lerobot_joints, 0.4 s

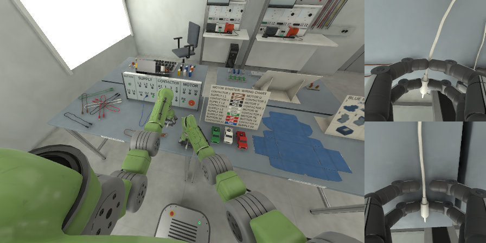R joints -32 33 20 29 150 99 -86, 546 93 847, 0 0 -100, -3 -100 0, 11, tips 19 -14 130, 18 13 130, -18 12 130, -18 -15 130. L joints 6 20 54 24 40 -119 126, 616 251 964, 0 0 -100, 2 -100 0, 0, tips 18 11 129, 18 -2 130, -18 -12 133, -18 11 132. Torso joints 803. Base. Head 14 50. Camera 109 21 1645, 62 16 -77, 25 -97 0
{"right_j1.pos": -32.0, "right_j2.pos": 33.4, "right_j3.pos": 19.8, "right_j4.pos": 29.1, "right_j5.pos": 149.8, "right_j6.pos": 98.6, "right_j7.pos": -86.3, "right_grip.pos": 9, "right_thumb_x.pos": 18.7, "right_thumb_y.pos": -14.0, "right_thumb_z.pos": 130.3, "right_index_x.pos": 18.4, "right_index_y.pos": 13.5, "right_index_z.pos": 130.2, "right_middle_x.pos": -18.4, "right_middle_y.pos": 12.2, "right_middle_z.pos": 130.2, "right_ring_x.pos": -18.4, "right_ring_y.pos": -14.9, "right_ring_z.pos": 130.3, "left_j1.pos": 5.6, "left_j2.pos": 19.5, "left_j3.pos": 53.7, "left_j4.pos": 23.6, "left_j5.pos": 40.0, "left_j6.pos": -118.9, "left_j7.pos": 125.7, "left_grip.pos": 0, "left_thumb_x.pos": 18.1, "left_thumb_y.pos": 11.2, "left_thumb_z.pos": 129.5, "left_index_x.pos": 18.4, "left_index_y.pos": -2.3, "left_index_z.pos": 130.3, "left_middle_x.pos": -18.4, "left_middle_y.pos": -11.5, "left_middle_z.pos": 132.9, "left_ring_x.pos": -18.4, "left_ring_y.pos": 10.7, "left_ring_z.pos": 132.5, "t1.pos": 802.9, "forward.pos": 0.0, "left.pos": 0.0, "turn_left.pos": 0.0, "pan.pos": 14.5, "tilt.pos": 50.2}

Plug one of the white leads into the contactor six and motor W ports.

{"right_j1.pos": -32.0, "right_j2.pos": 33.6, "right_j3.pos": 19.4, "right_j4.pos": 28.8, "right_j5.pos": 149.9, "right_j6.pos": 98.3, "right_j7.pos": -86.2, "right_grip.pos": 3, "right_thumb_x.pos": 18.7, "right_thumb_y.pos": -10.8, "right_thumb_z.pos": 128.4, "right_index_x.pos": 18.4, "right_index_y.pos": 6.7, "right_index_z.pos": 126.9, "right_middle_x.pos": -18.4, "right_middle_y.pos": 6.0, "right_middle_z.pos": 127.0, "right_ring_x.pos": -18.4, "right_ring_y.pos": -7.8, "right_ring_z.pos": 127.0, "left_j1.pos": 5.6, "left_j2.pos": 19.6, "left_j3.pos": 53.7, "left_j4.pos": 23.5, "left_j5.pos": 40.0, "left_j6.pos": -118.9, "left_j7.pos": 125.8, "left_grip.pos": 0, "left_thumb_x.pos": 18.2, "left_thumb_y.pos": 3.5, "left_thumb_z.pos": 124.8, "left_index_x.pos": 18.4, "left_index_y.pos": 11.0, "left_index_z.pos": 120.6, "left_middle_x.pos": -18.4, "left_middle_y.pos": 9.4, "left_middle_z.pos": 120.5, "left_ring_x.pos": -18.4, "left_ring_y.pos": -10.1, "left_ring_z.pos": 120.0, "t1.pos": 802.7, "forward.pos": -0.1, "left.pos": -0.2, "turn_left.pos": 0.0, "pan.pos": 14.5, "tilt.pos": 50.2}
